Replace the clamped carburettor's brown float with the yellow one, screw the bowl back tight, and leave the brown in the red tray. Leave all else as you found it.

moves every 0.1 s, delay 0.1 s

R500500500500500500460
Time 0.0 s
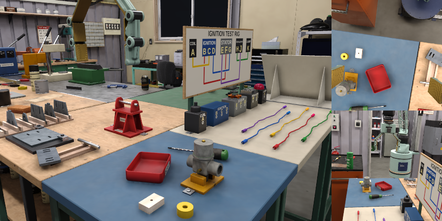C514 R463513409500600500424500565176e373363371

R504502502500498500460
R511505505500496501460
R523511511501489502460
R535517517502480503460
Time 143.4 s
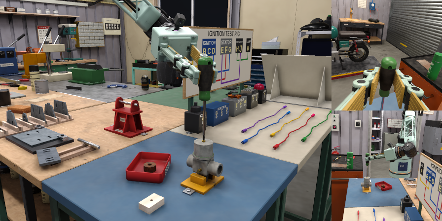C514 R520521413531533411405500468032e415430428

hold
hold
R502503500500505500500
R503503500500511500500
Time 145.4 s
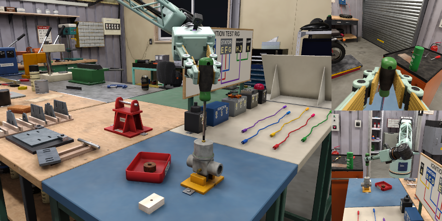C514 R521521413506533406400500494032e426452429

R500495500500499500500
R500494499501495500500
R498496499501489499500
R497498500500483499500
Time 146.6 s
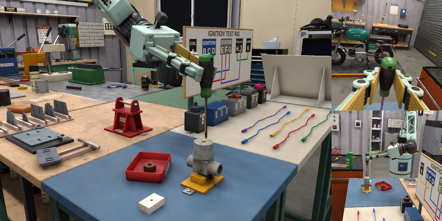C514 R519519412560531426422501437032e404411423

R498499498501481502500
R498499497501481501500
R498499498501481501500
R498499497500481501500
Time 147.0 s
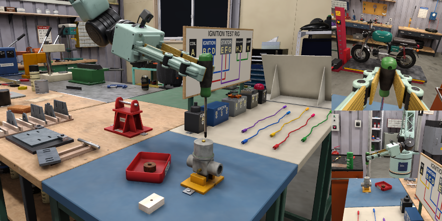C514 R518519411578532446442501418032e397398416

R499499496500481501500
R499499497500480501500
R499499497500480501500
R500500497500480501500
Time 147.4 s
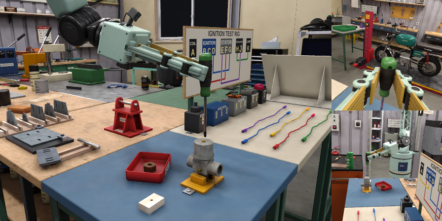C514 R517518410591532472470500404032e394387403

R501499496501480501500
R501499496501479501500
R500499496500479501500
R501499497500481500500
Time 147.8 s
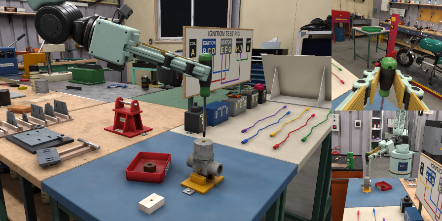C514 R517518409594533495495500400032e395383393

R501499498500485500500
R502499499500491500500
R502499499500496500500
hold
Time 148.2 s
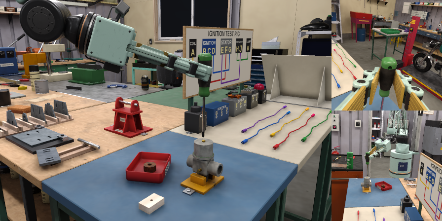C514 R517518409593533512513500401032e397381381

hold
hold
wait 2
R501499500
hold
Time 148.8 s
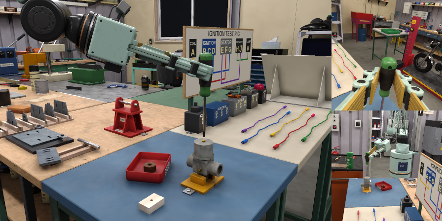C514 R518518408594533512513500401032e397381381

hold
hold
R499503499
R499506499
R499508499
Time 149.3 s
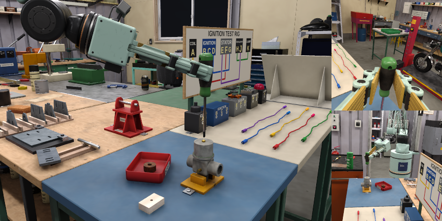C514 R517519408594533512513500401032e397381381

R500507500
R500505500
R500503500
R500502500
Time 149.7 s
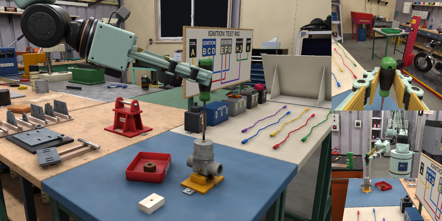C514 R517521408594533512513500401032e399383382

hold
hold
R501502501500505500500
R501502502500511500500
R500502503499516500500
